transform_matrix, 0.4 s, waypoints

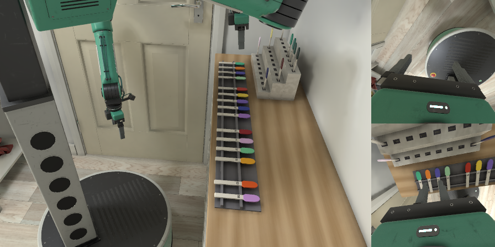R 612 -29 968, 11 -7 -99, -57 -82 -1, 27. L 175 253 526, 0 0 -100, -2 -100 0, 110. Camera -77 -839 1412, 39 68 -62, 88 -48 1
right matrix: 0.816 -0.568 0.111 0.612 -0.563 -0.823 -0.068 -0.029 0.130 -0.007 -0.992 0.968; gripper: 0.027
left matrix: 1.000 -0.015 0.001 0.175 -0.015 -1.000 -0.001 0.253 0.001 0.001 -1.000 0.526; gripper: 0.110

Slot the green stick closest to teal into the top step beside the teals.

right matrix: 0.779 -0.570 -0.260 0.623 -0.537 -0.821 0.193 0.032 -0.324 -0.011 -0.946 0.904
left matrix: 1.000 -0.013 0.001 0.175 -0.013 -1.000 -0.001 0.253 0.001 0.001 -1.000 0.526
